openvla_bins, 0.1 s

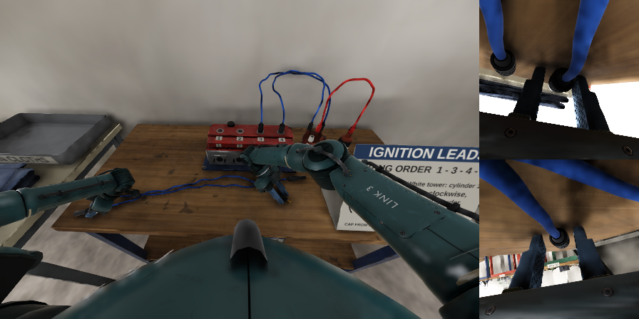R 169 147 627, 62 78 14, 61 -58 54, 32. L -545 185 592, -76 57 32, 25 70 -67, 31. Base. Head 2 47. Camera 571, 0 -69 -73

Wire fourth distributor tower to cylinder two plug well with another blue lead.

128 127 128 128 128 128 1 128 128 128 128 128 128 1 128 128 128 128 128
